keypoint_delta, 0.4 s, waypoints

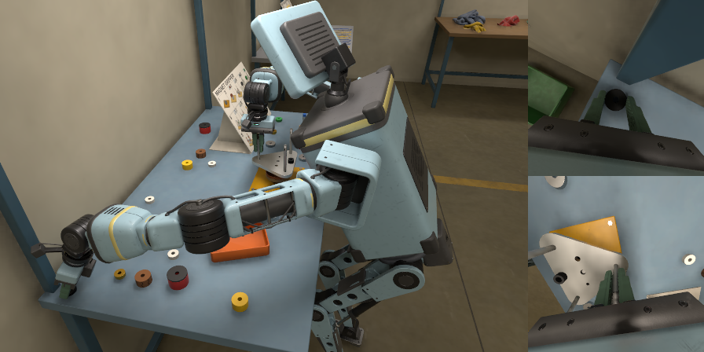R -27 637 1130, 0 100 0, -98 0 20, 10. L -521 757 617, -45 89 -1, -3 0 100, 36. Base. Camera 774, -1 56 83, 100 1 0

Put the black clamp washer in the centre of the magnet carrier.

R500523501494500500513501496 L500500500501500489500500510 B500500500
